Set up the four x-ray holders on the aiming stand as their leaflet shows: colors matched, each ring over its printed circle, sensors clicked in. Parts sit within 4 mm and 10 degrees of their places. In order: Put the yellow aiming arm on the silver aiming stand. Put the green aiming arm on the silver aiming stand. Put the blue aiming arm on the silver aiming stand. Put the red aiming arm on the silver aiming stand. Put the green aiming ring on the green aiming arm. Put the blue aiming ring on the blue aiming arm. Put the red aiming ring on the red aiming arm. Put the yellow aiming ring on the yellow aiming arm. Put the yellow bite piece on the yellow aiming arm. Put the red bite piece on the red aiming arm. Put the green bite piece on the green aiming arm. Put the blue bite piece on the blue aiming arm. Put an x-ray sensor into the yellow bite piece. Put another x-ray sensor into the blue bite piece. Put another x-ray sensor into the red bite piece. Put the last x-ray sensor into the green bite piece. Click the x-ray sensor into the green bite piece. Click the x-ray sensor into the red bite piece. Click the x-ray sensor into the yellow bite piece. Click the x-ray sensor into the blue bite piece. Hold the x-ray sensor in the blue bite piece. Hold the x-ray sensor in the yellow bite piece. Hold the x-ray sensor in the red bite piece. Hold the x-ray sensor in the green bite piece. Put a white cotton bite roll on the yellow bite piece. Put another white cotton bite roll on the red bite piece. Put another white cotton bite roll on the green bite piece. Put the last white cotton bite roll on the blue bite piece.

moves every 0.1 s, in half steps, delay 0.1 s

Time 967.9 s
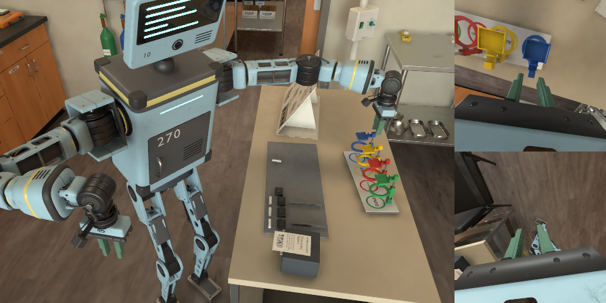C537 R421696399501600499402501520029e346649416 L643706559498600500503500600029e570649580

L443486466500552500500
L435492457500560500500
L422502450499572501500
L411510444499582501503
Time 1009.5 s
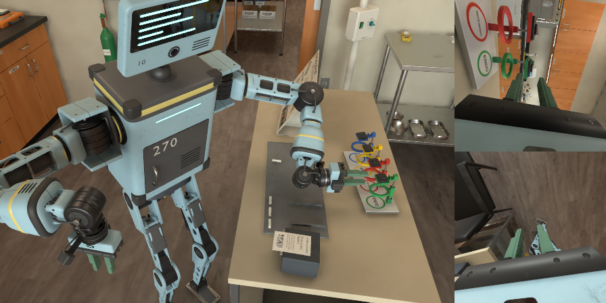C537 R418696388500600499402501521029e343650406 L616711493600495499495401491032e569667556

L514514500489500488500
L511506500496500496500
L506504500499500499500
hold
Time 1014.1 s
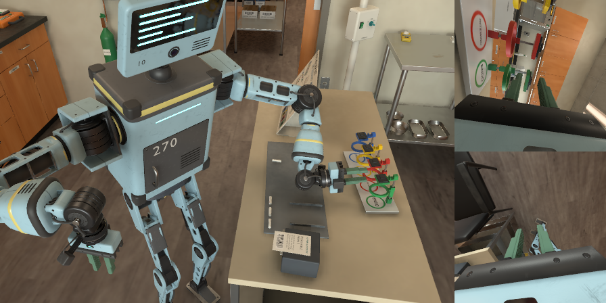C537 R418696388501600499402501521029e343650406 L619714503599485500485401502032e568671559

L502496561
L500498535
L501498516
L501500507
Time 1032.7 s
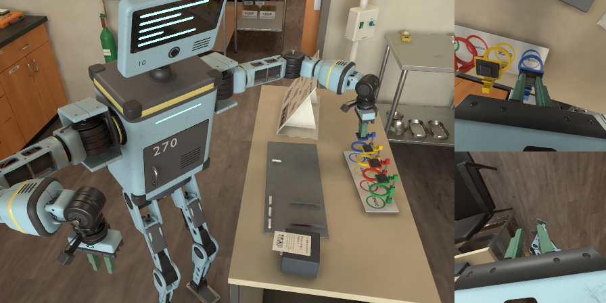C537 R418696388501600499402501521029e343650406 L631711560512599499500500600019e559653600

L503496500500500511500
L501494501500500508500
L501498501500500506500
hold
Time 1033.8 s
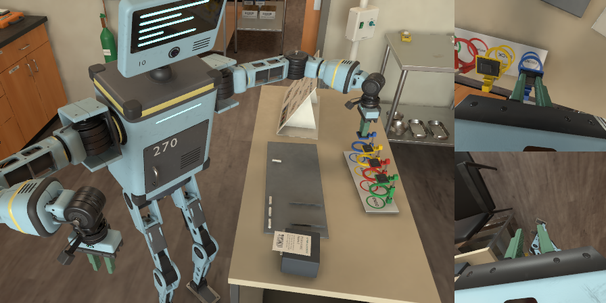C537 R418696388501600499402501521029e343650406 L631710560503600499500501600019e561652596

L499506501500500489500
L499506501499500487500
L497506500499500487500
hold
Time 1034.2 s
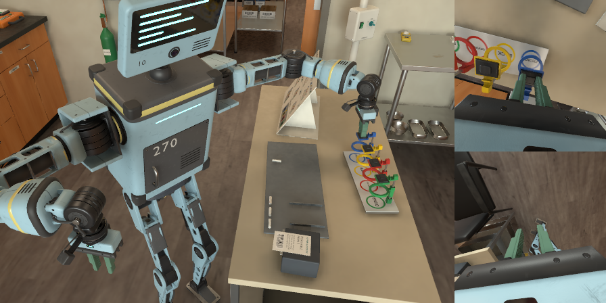C537 R418696388501600499402501521029e343650406 L631711560511599499500501600019e559652600

L499502499500500497500
hold
L500500500500500500511
hold
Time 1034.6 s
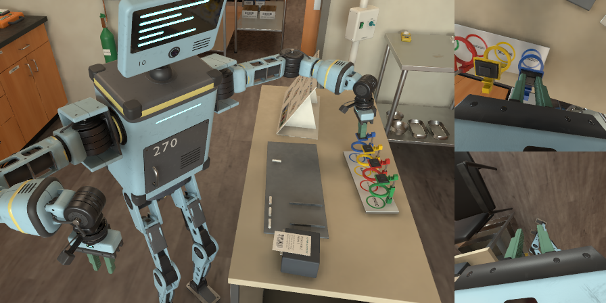C537 R418696388501600499402501521029e343650406 L631711560515599499500501600019e558652602

hold
hold
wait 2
L500486500
L500472497
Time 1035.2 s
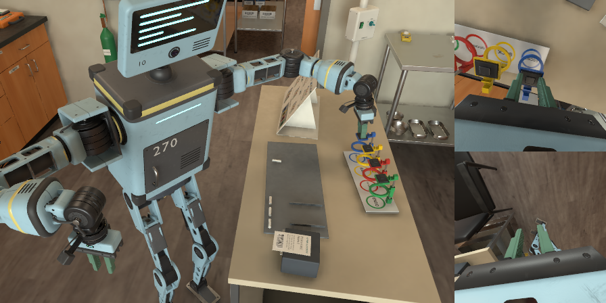C537 R418696388501600499402501521029e343650406 L631711560515599499500501600030e558652601

L500460489
L501456475
L502468446
L501486419
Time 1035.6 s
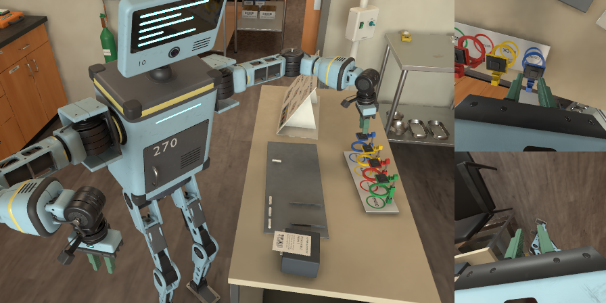C537 R418696388501600499402501521029e343650406 L631703557514599499500501600030e558651600

L500502415503500500500
L501512431
L501516458
L499514479
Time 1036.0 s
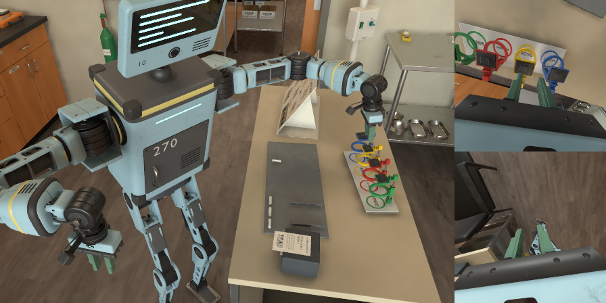C537 R418696388500600499402501521029e343650406 L631703541514599500500500600030e564650590

L500510492
hold
hold
hold
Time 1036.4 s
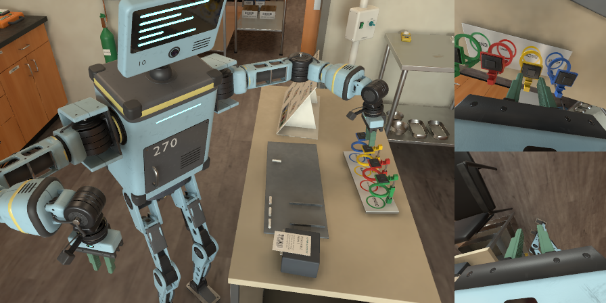C537 R418696388501600499402501521029e343650406 L631705538514599500500500600030e565651588

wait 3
L497508500499500499500
L494518500497500500500
L496524501497500500500
L499524501
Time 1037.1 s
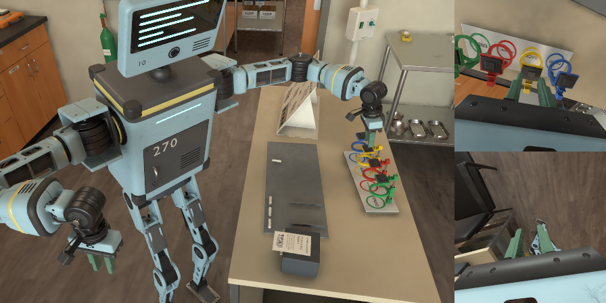C537 R418696388501600499402501521029e343650406 L631706538515599499500501600030e564651589

L501520501
L500512500
L500506500
hold
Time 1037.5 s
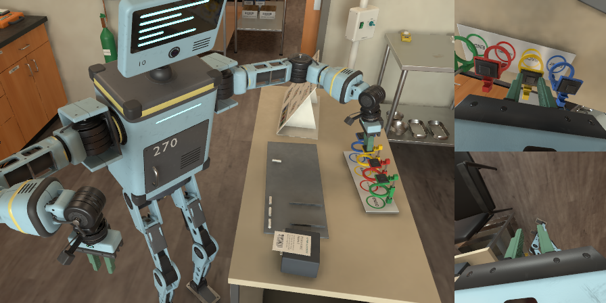C537 R418696388501600499402501521029e343650406 L630711538515599498500502600030e564652589

hold
L500500500500500500497
hold
L500500500500500500497
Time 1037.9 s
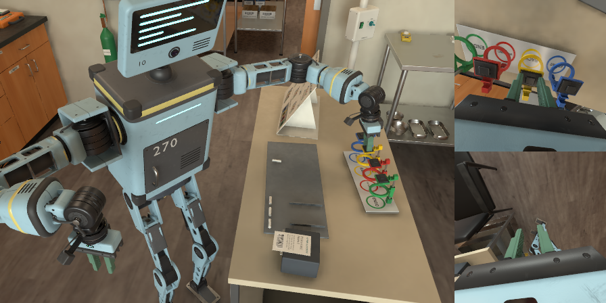C537 R418696388501600499402501521029e343650406 L630711538515599498500502600027e564652589

hold
L500500500500500500497
hold
L500500500500500500497
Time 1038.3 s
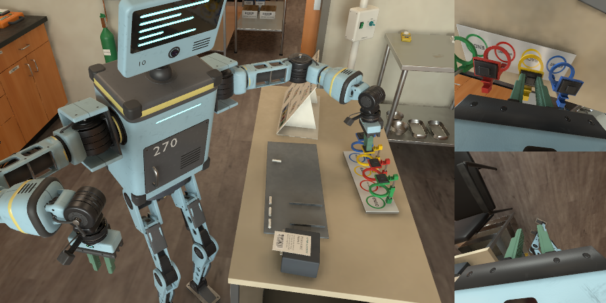C537 R418696388501600499402501521029e343650406 L630711538515599498500502600021e564652589

hold
L500500500500500500497
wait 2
L501498499
L501498499500500503500
L501496499501500507500
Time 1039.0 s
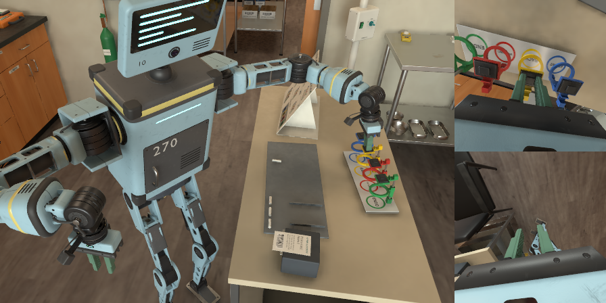C537 R418696388501600499402501521029e343650406 L630711538515599498500502600019e564652589

L503494500502500511500
L503494497501500513500
L501494499501500510500
L501496499501500507500e506492483
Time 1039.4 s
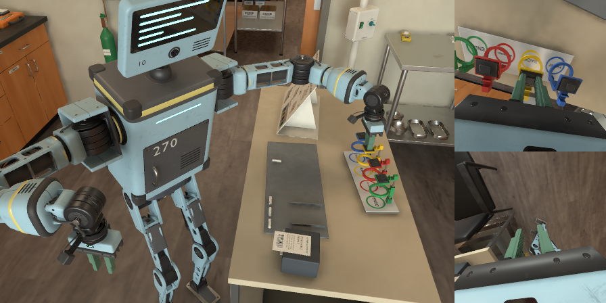C537 R418696388501600499402501521029e343650406 L631710538507600499500501600019e566652585

L501496501501500504500
L500498500500500503500
hold
hold
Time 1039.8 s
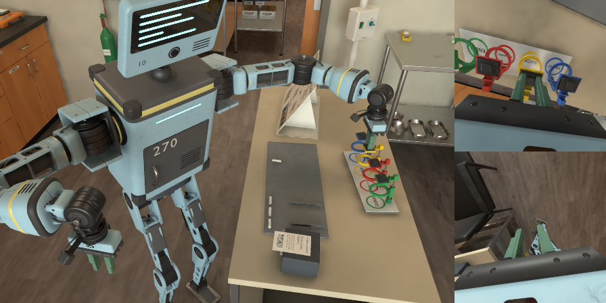C537 R418696388501600499402501521029e343650406 L631710538503600500500500600019e566651583

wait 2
L500500500501500499500
L500502500502500496500
L500504500500500492500
L499506501500500489500
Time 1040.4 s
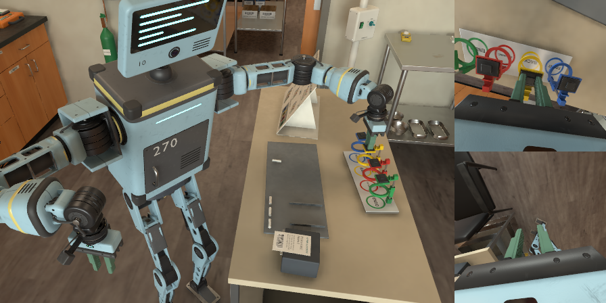C537 R418696388501600499402501521029e343650406 L631710538505600500500500600019e566651583

L497506500499500487500
L497504500498500489500
L497504500499500493500
hold
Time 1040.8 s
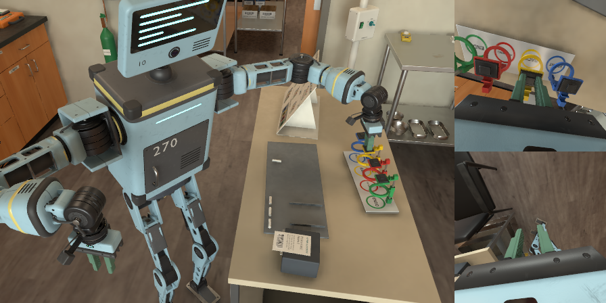C537 R418696388501600499402501521029e343650406 L631711538513599500500500600019e565652588

hold
L500500500501500499511
hold
L500500500
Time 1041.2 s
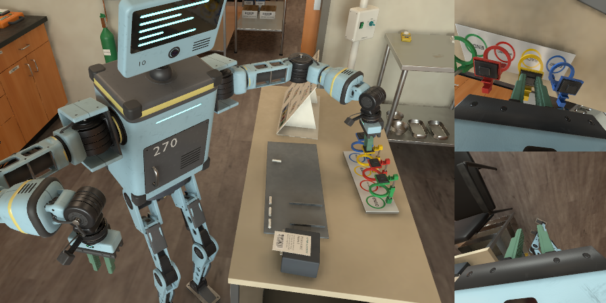C537 R418696388501600499402501521029e343650406 L630711538515599500500500600025e564652588

hold
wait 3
L500486500
L500472497
L500458489
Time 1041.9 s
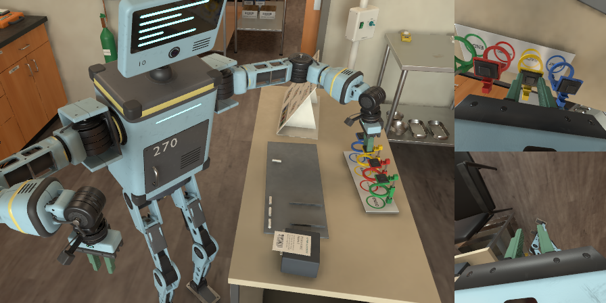C537 R418696388500600499402501521029e343650406 L630710538515599500500500600030e564652588

L501456475
L502468446
L502486421
L501504417
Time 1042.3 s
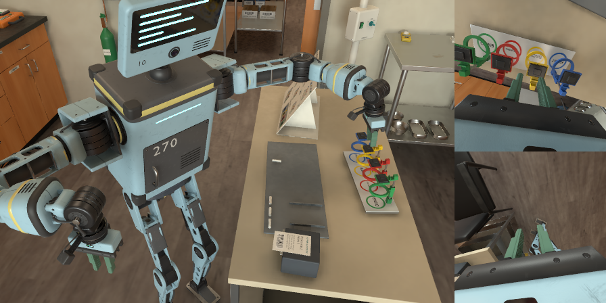C537 R418696388501600499402501521029e343650406 L631702534515599500500500600030e566650584

L501512431
L500514456e508496462
L501514480
L500508492
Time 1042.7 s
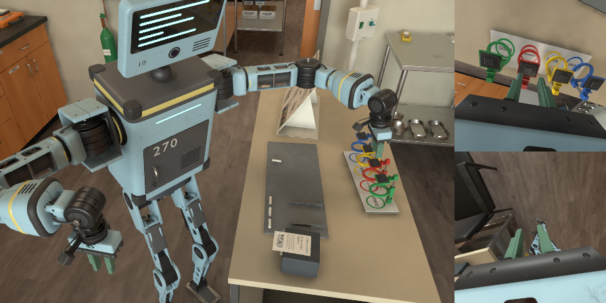C537 R418696388500600499402501521029e343650406 L631704517515599501500499600030e569649572

L500506497
hold
hold
hold
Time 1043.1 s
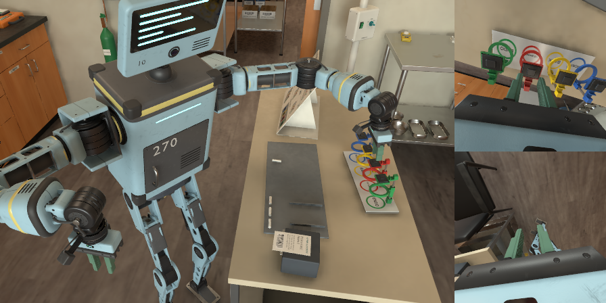C537 R418696388501600499402501521029e343650406 L631705516515599500500500600030e569649571

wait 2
L497510500499500501500
L494518500
L496524501497502500500
L499524501
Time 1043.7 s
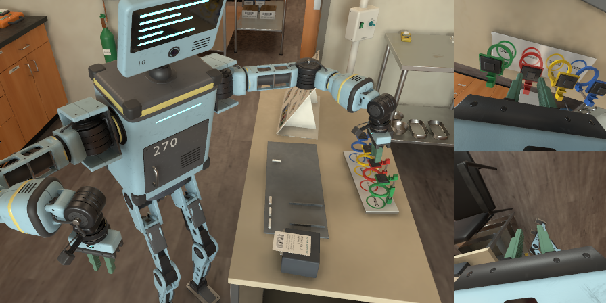C537 R418696388501600499402501521029e343650406 L630707515515599499500501600030e569650572

L499520501499500501500
L500512500
hold
L500502500
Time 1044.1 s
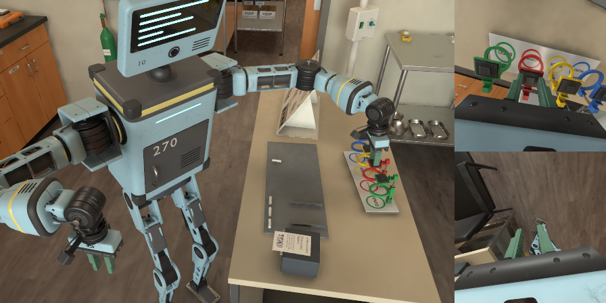C537 R418696388501600499402501521029e343650406 L630711516514599498501502600030e569652572

L500500500500500500497
L500500500
L500500500500500500497
hold
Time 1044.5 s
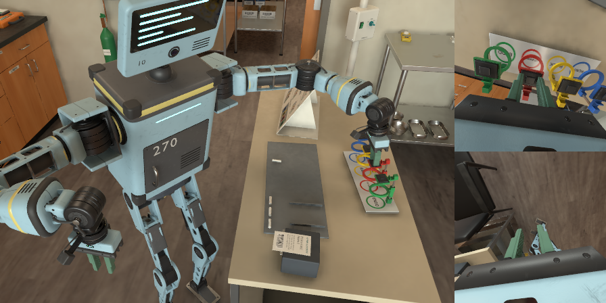C537 R418696388501600499402501521029e343650406 L630711516514599498501502600024e569652572

L500500500500500500497
hold
L500500500500500500497
hold
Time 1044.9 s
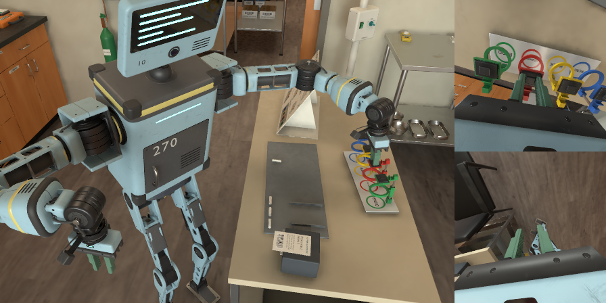C537 R418696388501600499402501521029e343650406 L630711516514599498501502600020e569652572

L500500500500500500497
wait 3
L500498500500500503500
L501496499501500507500
L504494499502500511500
L504494499501500513500
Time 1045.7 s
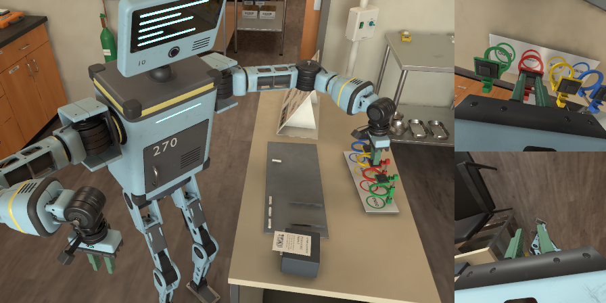C537 R418696388501600499402501521029e343650406 L630711516512599499501501600019e569652571

L501496499501500510500
L500496500501500507500
L500496500501500504500
L500498500500500503500
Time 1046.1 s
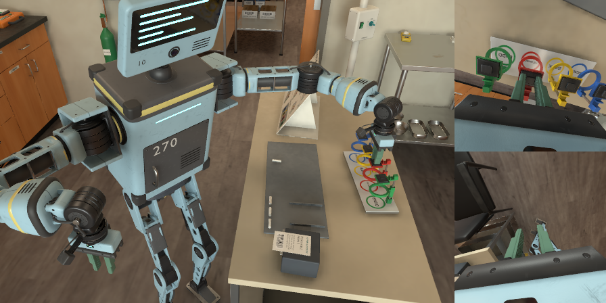C537 R418696388501600499402501521029e343650406 L631710516504600499501501600019e570652566

hold
hold
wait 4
L500502500500500497500
L500504500500500492500
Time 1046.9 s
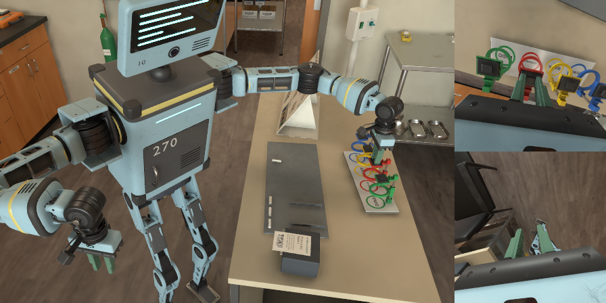C537 R418696388501600499402501521029e343650406 L631710516502600499501501600019e570652565

L499506501500500489500
L499506501499500487500
L497506500499500487500
L497504500500500492500
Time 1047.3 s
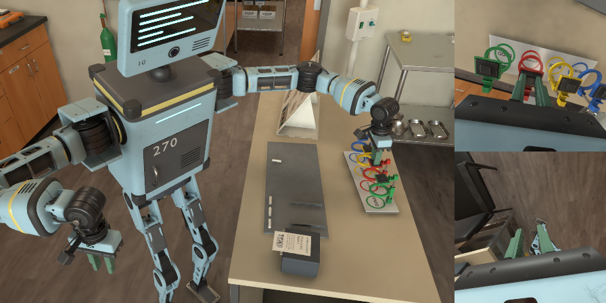C537 R418696388501600499402501521029e343650406 L630711516510600499501500600019e570652569

hold
L500500500499500499500
L500500500499500499511
hold
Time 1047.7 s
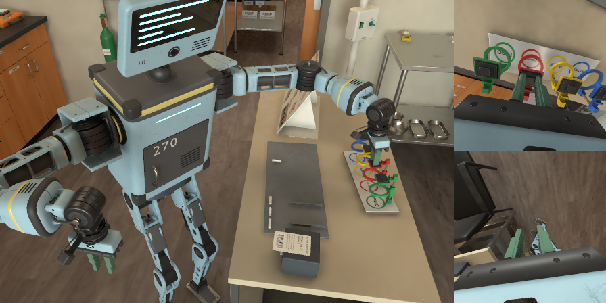C537 R418696388501600499402501521029e343650406 L630711516514599499501501600019e569652572

hold
hold
hold
hold
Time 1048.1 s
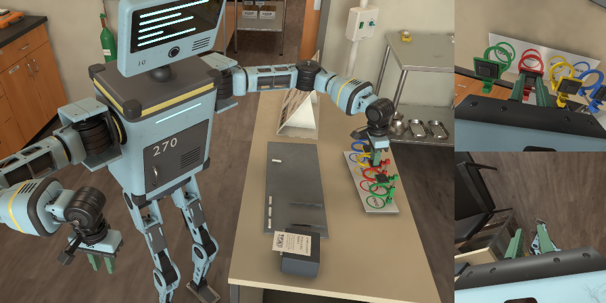C537 R418696388501600499402501521029e343650406 L630711516515599499501501600029e569652572

hold
hold
L500488500
L500472497
L500458489
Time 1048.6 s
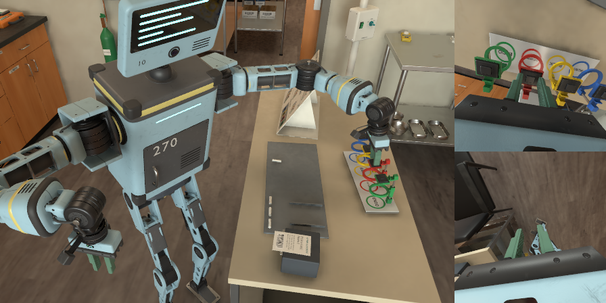C537 R418696388500600499402501521029e343650406 L630710516514599499501501600030e569652572

L501456475
L500468445e507482449
L502484418
L502502415501500499500
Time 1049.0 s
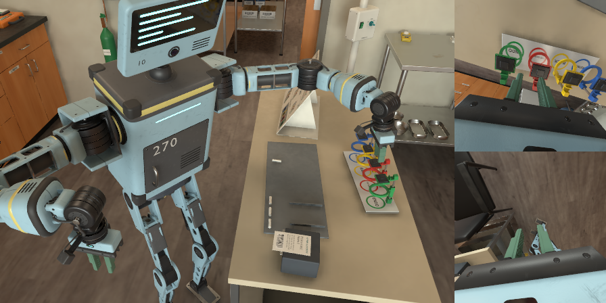C537 R418696388501600499402501521029e343650406 L630702507514599499501501600030e570648567

L501512431
L500516456
L501514480
L502508493
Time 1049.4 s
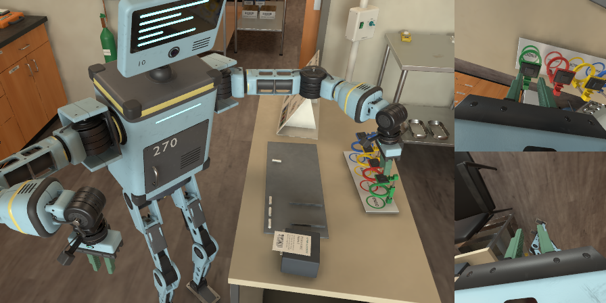C537 R418696388500600499402501521029e343650406 L630704494515599500501500600030e570649552

L502504496
hold
hold
hold
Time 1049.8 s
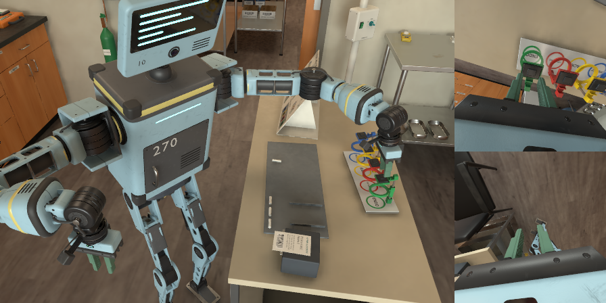C537 R418696388501600499402501521029e343650406 L631705493515599500501500600030e570650550

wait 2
L496508501
L494518503499498501500
L496524504
L497524503
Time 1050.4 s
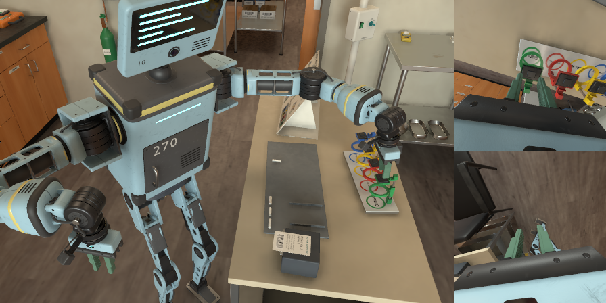C537 R418696388501600499402501521029e343650406 L630707494514599499500501600030e570650551

L500518500
L501512499
L501506499
L500502500
